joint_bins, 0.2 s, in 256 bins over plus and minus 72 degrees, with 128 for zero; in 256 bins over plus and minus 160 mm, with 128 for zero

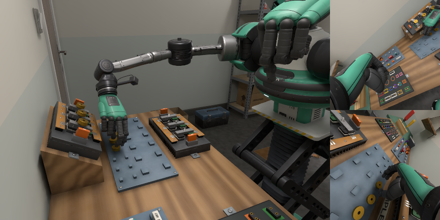R joints 96 22 -96 42 131 -71 -90, 648 -103 50, 15 4 -99, -16 99 2, 37, tips 15 21 124, 23 73 125, 7 73 125, -10 40 66, -21 39 59. L joints 126 73 -79 124 89 -93 50, 431 243 305, 0 0 -100, -100 1 0, 0, tips 21 -44 81, 17 -48 125, 6 -43 74, -10 -40 66, -22 -38 60. Torso joints 224. Base. Camera 736 500 387, -36 -85 -38, -92 39 0

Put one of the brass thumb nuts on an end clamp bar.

127 127 128 127 128 128 127 99 128 128 128 128 128 128 128 128 128 128 128 128 128 128 128 128 128 128 128 128 128 128 0 128 128 128 128 128 128 128 128 128 128 128 128 128 128 128 128 128 128 128
